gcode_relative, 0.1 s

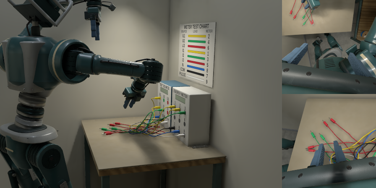R 464 -149 147, 14 58 -80, 97 -25 -1, 26. L 256 -132 507, -8 -12 -99, -76 -63 14, 110. Base. Camera -770 -1243 520, 76 62 -19, 63 -77 1

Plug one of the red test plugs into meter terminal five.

T1 G91 G1 X-9.9 Y4.0 Z-4.9 A0.6 B-0.1 C10.9 S25.8
